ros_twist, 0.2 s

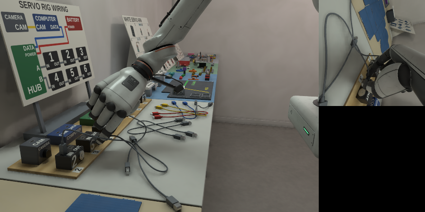R 704 139 57, 59 0 -81, 0 100 0, 0, tips 33 53 176, 31 85 178, 8 53 98, -14 52 85, -30 52 80. Base. Camera 396 795 344, 21 -94 -28, -98 -22 1

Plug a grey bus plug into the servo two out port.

twist: {linear: {x: 0.030, y: 0.001, z: 0.027}, angular: {x: 0.01, y: -0.21, z: 0.00}}
gripper: {position: 0.000}
thumb: {thumb_x: 0.000, thumb_y: 0.000, thumb_z: 0.000}
index: {index_x: 0.000, index_y: 0.000, index_z: 0.000}
middle: {middle_x: 0.000, middle_y: 0.000, middle_z: 0.000}
ring: {ring_x: 0.000, ring_y: 0.000, ring_z: 0.000}
little: {little_x: 0.000, little_y: 0.000, little_z: 0.000}
cmd_vel: {linear: {x: 0.000, y: 0.000}, angular: {z: 0.00}}
